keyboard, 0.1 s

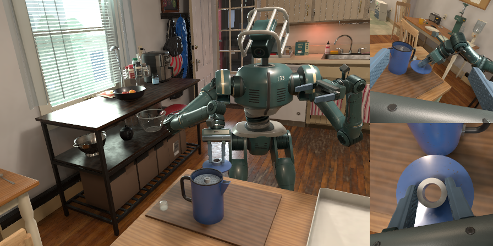R 90 519 978, -7 84 -54, -99 0 14, 38. L 450 294 1043, -97 7 -24, -24 -11 96, 110. Base. Camera 673, -2 34 94, 100 7 0

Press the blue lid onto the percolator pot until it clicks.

R> a2 r22 s6 x38
